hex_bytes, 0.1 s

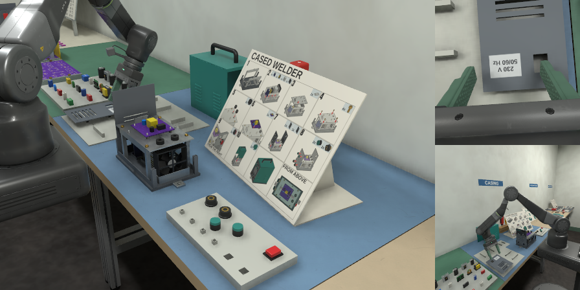R -336 492 1341, -41 86 -29, -57 0 82, 82. Base. Camera 1339, 0 44 90, 100 0 0

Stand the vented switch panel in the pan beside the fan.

80580484A8048087FC416800800800
